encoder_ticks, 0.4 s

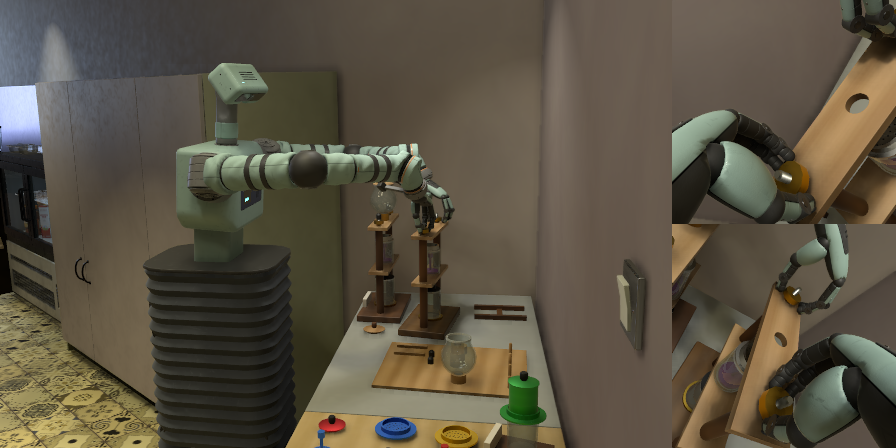R joints 92 43 -80 75 122 -57 -1, 577 -41 301, 0 0 -100, 46 89 0, 20, tips 7 22 104, 19 54 104, 3 56 105. L joints 78 48 -61 85 86 -75 56, 606 123 298, 0 0 -100, -94 35 0, 32, tips 13 -17 105, 18 -62 105, 3 -62 105. Torso joints 299. Base. Camera 736 -1928 697, -20 96 -20, 98 20 -3
3094,2539,1133,2899,3441,1396,2032,20,7,22,104,19,54,104,3,56,105,2936,2593,1353,3012,3027,1190,2687,32,13,-17,105,18,-62,105,3,-62,105,299,0,0,2048

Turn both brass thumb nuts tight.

3159,2562,1034,2981,3277,1487,2334,4,20,52,92,17,39,99,3,47,101,2929,2593,1351,3014,3019,1196,2686,33,14,-16,105,18,-62,105,3,-62,105,299,0,0,2048
